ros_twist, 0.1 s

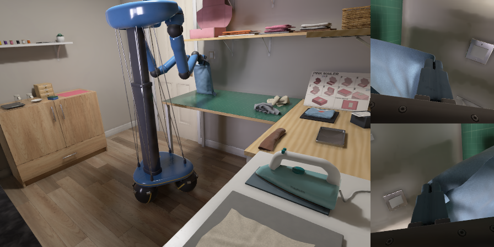R 683 -72 1135, 89 0 -46, -46 -1 -89, 3. L 683 122 1135, 89 0 -46, 46 0 89, 2. Base. Camera -1194 -1401 1380, 70 62 -36, 65 -76 -6

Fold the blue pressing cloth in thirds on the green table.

right_twist: {linear: {x: -0.018, y: -0.004, z: -0.030}, angular: {x: 0.00, y: 0.09, z: 0.00}}
right_gripper: {position: 0.005}
left_twist: {linear: {x: -0.018, y: -0.003, z: -0.023}, angular: {x: 0.00, y: 0.00, z: 0.00}}
left_gripper: {position: 0.002}
cmd_vel: {linear: {x: 0.000, y: 0.000}, angular: {z: 0.00}}
